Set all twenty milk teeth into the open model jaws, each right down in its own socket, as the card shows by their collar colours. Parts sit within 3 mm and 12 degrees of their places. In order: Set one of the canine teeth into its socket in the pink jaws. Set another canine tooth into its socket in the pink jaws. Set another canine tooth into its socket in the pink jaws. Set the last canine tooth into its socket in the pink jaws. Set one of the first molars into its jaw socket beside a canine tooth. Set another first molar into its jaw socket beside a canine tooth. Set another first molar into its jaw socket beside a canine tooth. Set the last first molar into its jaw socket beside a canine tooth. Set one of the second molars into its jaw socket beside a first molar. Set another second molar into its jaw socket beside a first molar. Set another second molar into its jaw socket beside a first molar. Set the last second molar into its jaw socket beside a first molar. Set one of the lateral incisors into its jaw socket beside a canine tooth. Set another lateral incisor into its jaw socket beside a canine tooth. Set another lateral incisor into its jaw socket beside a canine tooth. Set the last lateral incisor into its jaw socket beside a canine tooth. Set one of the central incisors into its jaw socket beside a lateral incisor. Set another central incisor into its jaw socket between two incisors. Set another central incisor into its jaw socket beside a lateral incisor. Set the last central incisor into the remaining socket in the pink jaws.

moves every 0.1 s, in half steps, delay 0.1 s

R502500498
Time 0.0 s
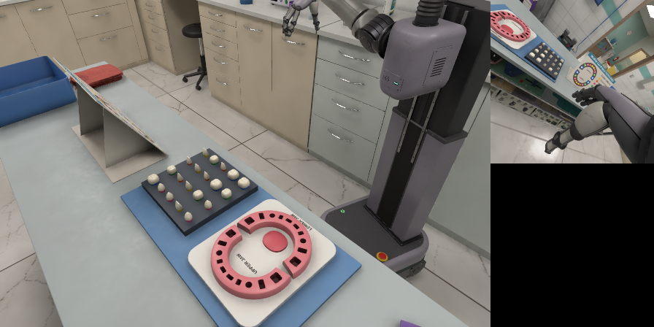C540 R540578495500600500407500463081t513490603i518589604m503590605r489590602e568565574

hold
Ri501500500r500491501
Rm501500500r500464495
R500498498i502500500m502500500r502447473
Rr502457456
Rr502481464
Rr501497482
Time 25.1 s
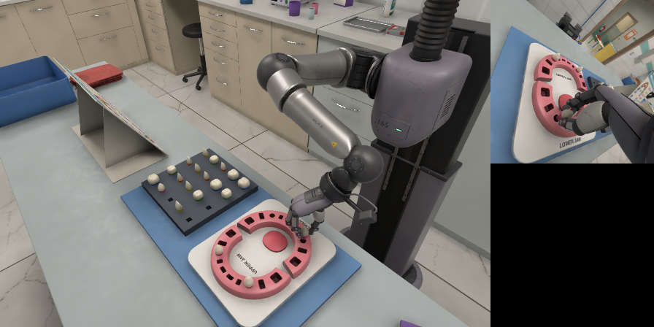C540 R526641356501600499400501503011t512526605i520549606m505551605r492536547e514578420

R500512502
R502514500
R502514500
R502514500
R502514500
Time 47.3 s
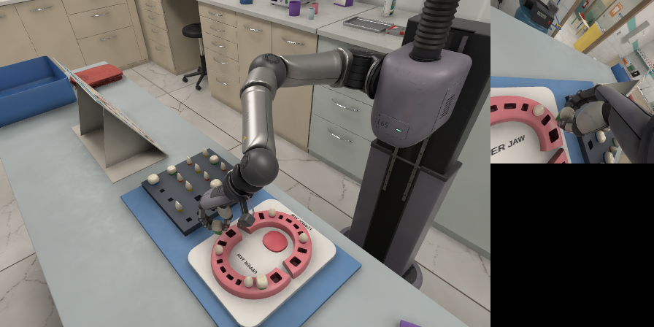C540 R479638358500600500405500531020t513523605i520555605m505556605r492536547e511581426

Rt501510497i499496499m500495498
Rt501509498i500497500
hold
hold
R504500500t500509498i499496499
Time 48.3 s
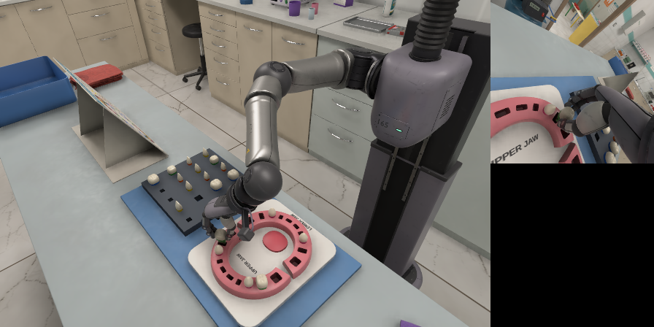C540 R480642356500600500407500537020t513523605i520555605m505556605r492536547e513584422

R502514502
R502512500
R502514500e498516500
R502514500
R502514502
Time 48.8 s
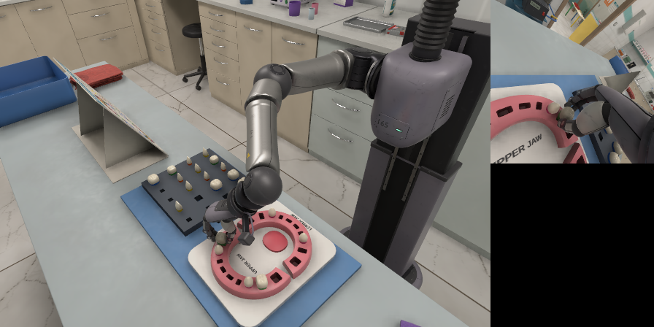C540 R480644356500600500407500537020t513523605i520555605m505556605r492536547e513585421

R502512502
hold
hold
hold
R502500500t500506498i500498499m500497499
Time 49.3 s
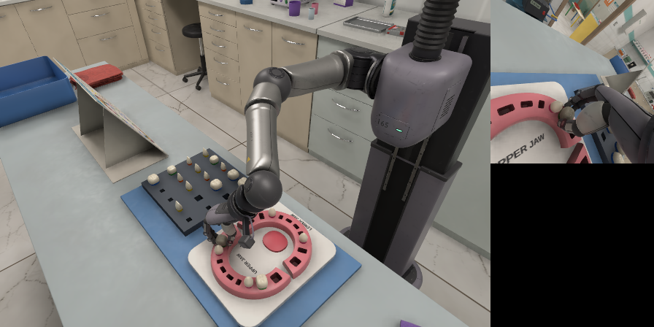C540 R480647356500600500407500538021t513522605i520556605m505557605r492536547e512587421

R502498500t500501500i500499500m500499500
R502496500t500499500i500501500m500501500
R502492500t500498500i500503500m500503500
R502480500t500497500i500504500m500504500
R503466506500496500500t500494500i500506500m500506500r500499501
R497458534500484500500t500493500i500506500m500505500r500499504
R492462569500470500500i500505500r500498505
R487474602500460500500r500498505e452468637
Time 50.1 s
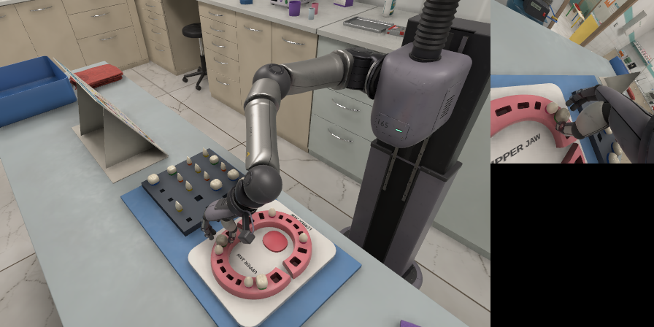C540 R480643357500600500407500535033t513516605i520562605m505563605r492535548e512584423

R485484622500454500500t500499500r500499505e456478657
R486492630500450500500e467490670
R486496632500448500500e482498674
R488498632500448500500e498508677
R488498632500448500500e514518675
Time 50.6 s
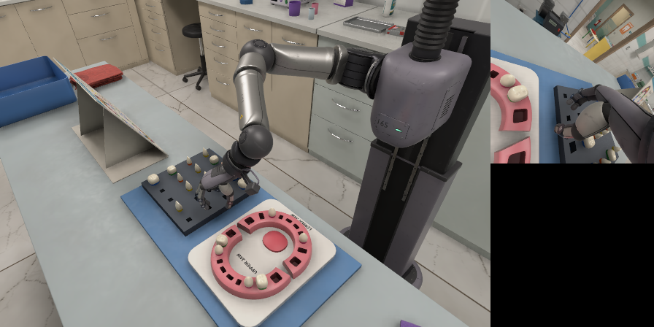C540 R476640379500600500400500506038t513514605i520565605m505564605r492533555e504580453

R486500632500450500500e530530670
R486498632502450500500
R486500632502450500500
R484498632500448500500
R484502630500448500500
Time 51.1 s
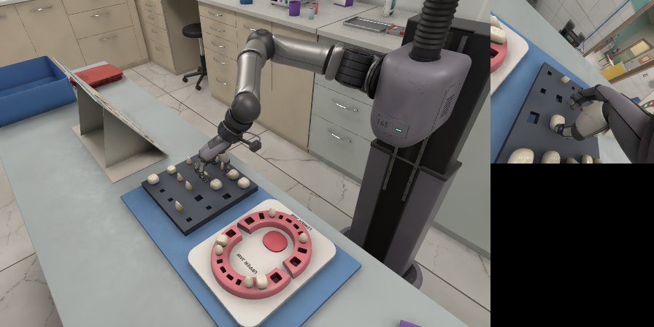C540 R473639405500600500404500471038t513514605i520565605m505564605r492533555e510585487

R484508628500450500500
R486526614500452502500
R488544593500458502500
R493552561500470502500
R497550530
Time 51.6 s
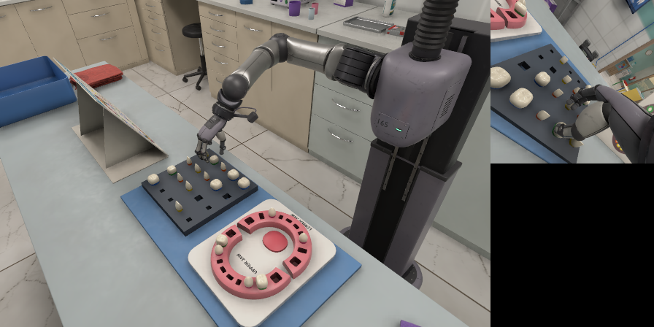C540 R470643429500600499419500441038t513514605i520565605m505564605r492533555e526596509

R499534510502494500500
hold
hold
hold
hold
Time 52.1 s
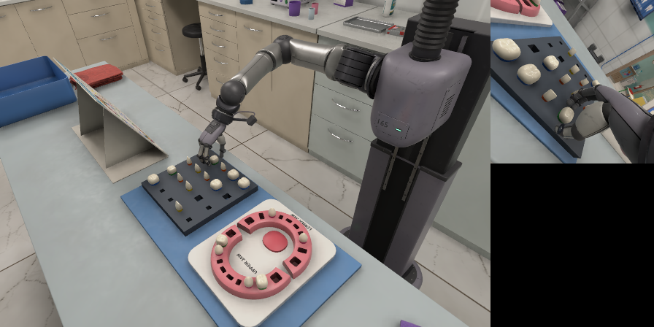C540 R470649433500600500423500436038t513514605i520565605m505564605r492533555e529598511

hold
hold
hold
R500500498
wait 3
R500500498t500505500i500496500m500496500
Rt500506500i500495500m500495500
R500502498t500506500i500495500m500495500
Rt500506500i500495500m500495500
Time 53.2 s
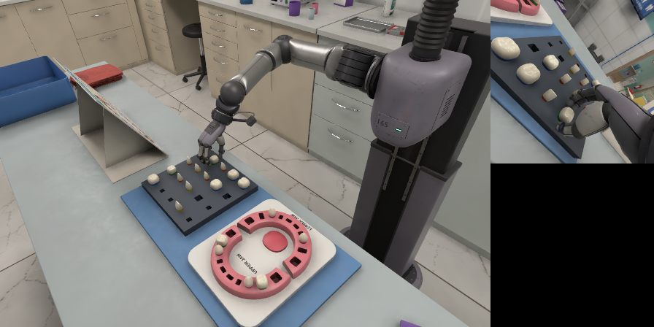C540 R469650433500600500423500436030t513518605i520561605m505560605r492533555e528598511

R500500498t500505500i500495500m500495500
R500496498t500505500i500495500m500495500
R500486498t500500499i500495500m500499500
R502470498t500502499i500499500m500499499
R504442496500508500500t500507498i499499499m500497498
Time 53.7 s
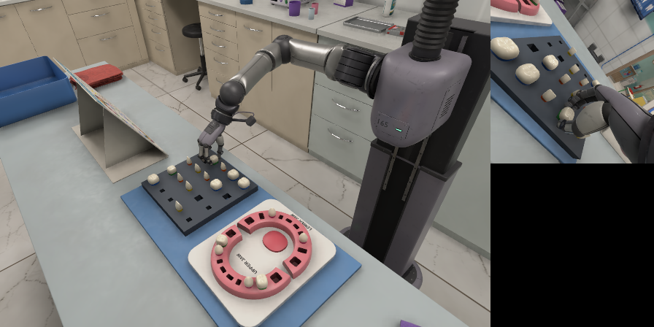C540 R469649433500600500423500436022t513521605i520555606m505556606r492533555e528598511

R511422487500516500500t501512498i499497499m500495499r500501498
R528418459500526500500t501514496i499495498m500494498r500500497
R550428427500532500500t501513497
R567450399500538500500m499493497r500500498
R576470385500540500500i499494499r500500498
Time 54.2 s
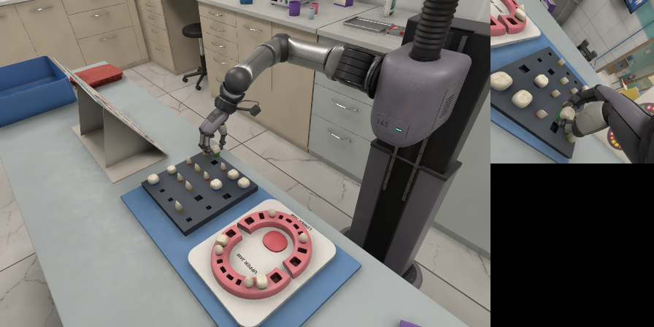C540 R474636427500600500415500447020t513523604i520555605m506556605r492534552e526596509

R581484378500542502500r500500498
R583492376500542502500e422434375
R583498376500542500500r500500498
R585500376498542500500
R585500376498542500500
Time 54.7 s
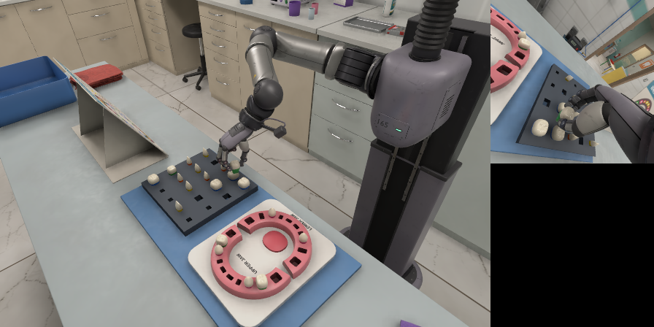C540 R489633403500600501404500472020t513523604i520555605m505556605r492534549e511584488

R585498376498542500500t500512497m500494498r500501499e472458320
R585498376500542500500e489470314
R585498376500542500500e507480315
R587500376500540500500r500501499
R587500378498540500500e548474325
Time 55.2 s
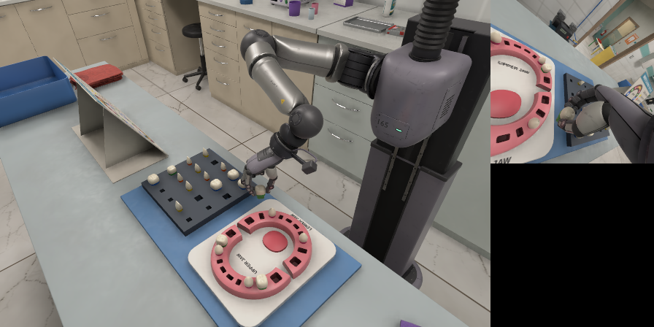C540 R504633379500600501400500501020t513523604i520555605m505556605r492535548e505575453

R587502378498540500500e571468329
R585506380498540500500e590466337
R576518391498538500500e591484357
R566530408498534502500
R545538440500524500500
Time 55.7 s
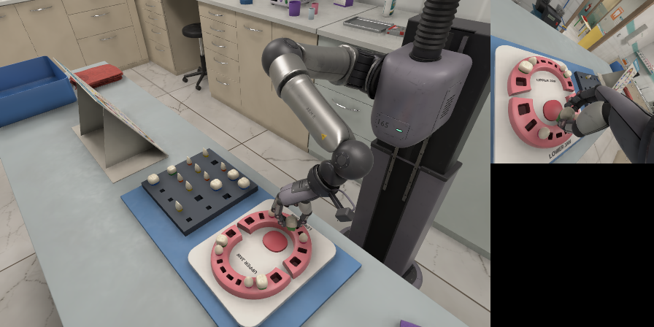C540 R520635355500600500404500528020t512523604i520555605m505556605r492535547e518570420

R525536468500516500500
R511524487
hold
R502504500
hold
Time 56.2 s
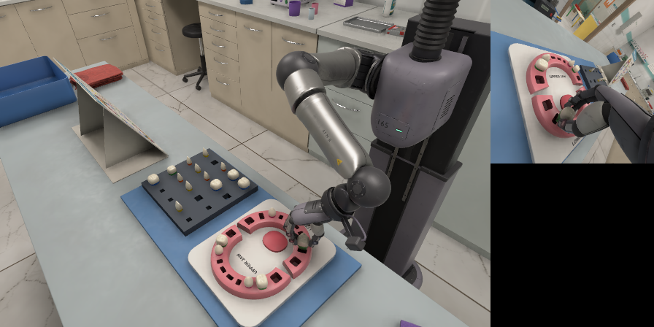C540 R524640349500600500407500537020t512523604i520555605m505556605r492535547e525573409

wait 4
R502498502
hold
hold
R502498502
hold
hold
R502498502498500502500
R504502502497500510500
R504504502493500517500
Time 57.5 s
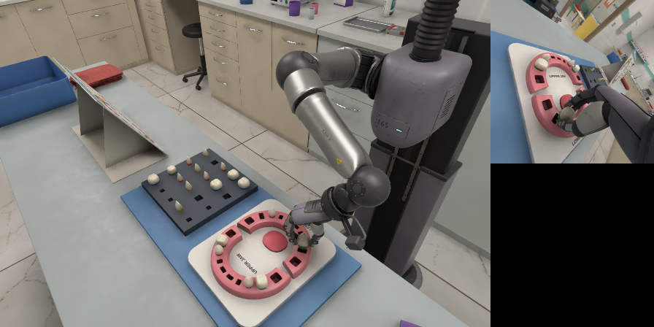C540 R524641350500600500407500537020t512523604i520555605m505556605r492535547e525573409

R506508501493500517500
R504510502
R504514502
R502516502
R502516500
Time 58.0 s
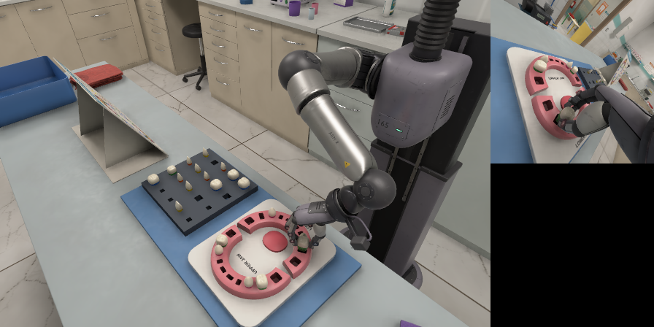C540 R524642350492600497407494537020t512523604i520555605m505556605r492535547e526573408

R500514500
R500514500
R500514502
R502514502e496514498
R502510502
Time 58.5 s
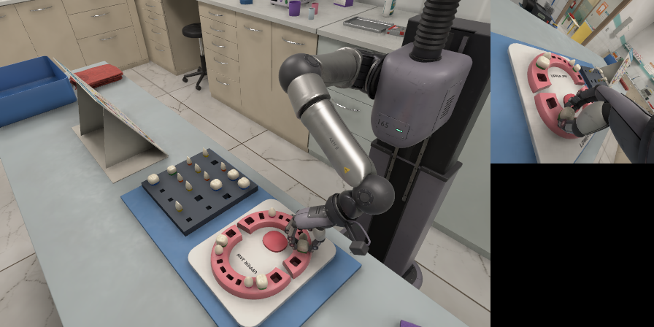C540 R524645350492600497407493537020t512523605i520555605m505556605r492535547e526574408

hold
R500502500
hold
hold
R502498500t500509498i500496499m500496499r500501499
R502496500t500503500i500499500m500498500r500501500
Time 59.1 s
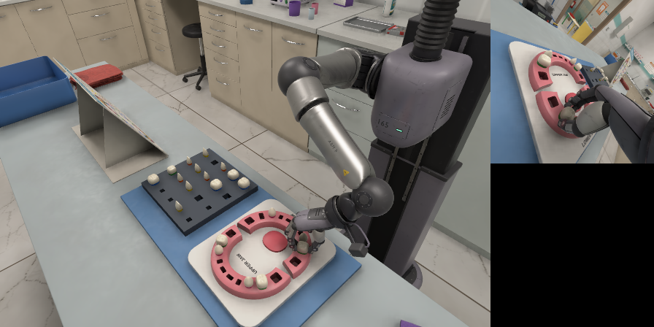C540 R524647350492600497407493537020t512523604i520555605m505556605r492535547e526576408

Rt500499500i500501500m500501500r500499500
R500492500t500498500i500502500m500502500r500499501
R500480500t500497500i500503500m500503500
R496462504500498500500t500496500i500504500m500504500
R474450524500490500500t500493500i500508500m500506500r500499503
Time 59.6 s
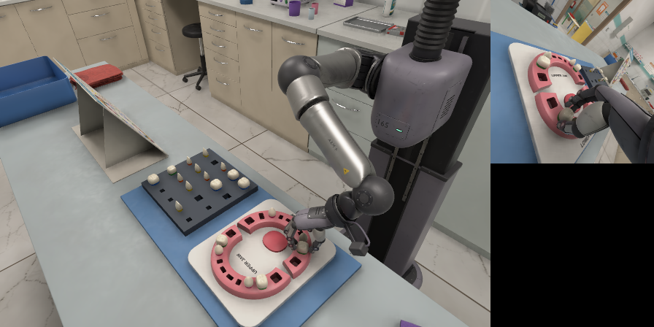C540 R524645350492600497407493537026t512520605i520558606m505559606r492535548e526575408

R444448549502478500500i500506500r500499505e453456575
R414460574502468498500e433460606
R396478590502462498500r500500504e427470627
R386490599504460498500r500500503e431480643
R385496601504460498500e439488650
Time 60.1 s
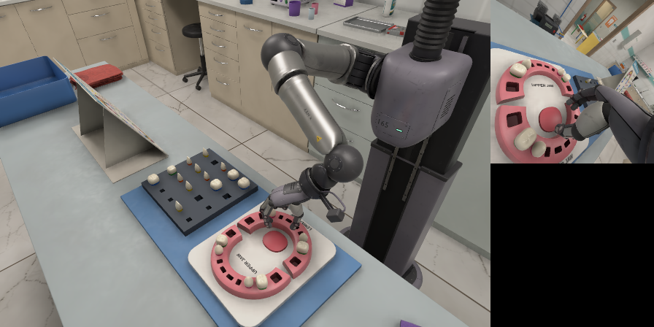C540 R511638361493600496402494521038t512514605i520564606m505564606r492534554e517568422

R385498601504460498500e450500655
R385498601504460498500r500500501
R385500601502460500500
R385500601502460500500
R385500601502460500500
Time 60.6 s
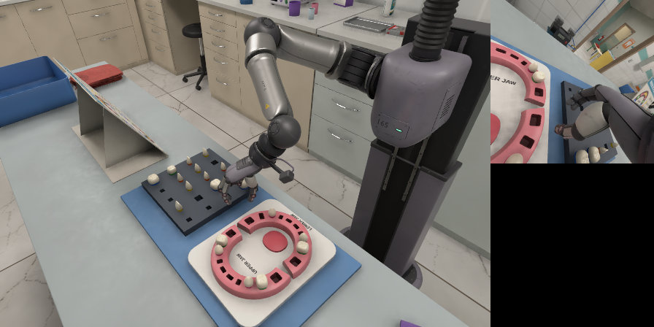C540 R488637381496600497400495493038t512514605i520564606m505564606r492534555e508567452

R385498601504460498500e507538638
R385498601504460498500e514544627
R385498601504460500500e518546611
R385498601504460500500e518548591
R385500599504460500500
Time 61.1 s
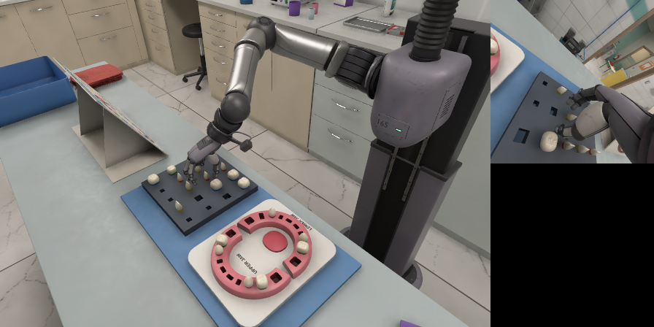C540 R465637401498600498406498466038t512514605i520564606m505564606r492534556e509574478

R383504599502460500500
R386512597502460500500
R401534585502462500500
R424552565502466502500
R451560541502476502500
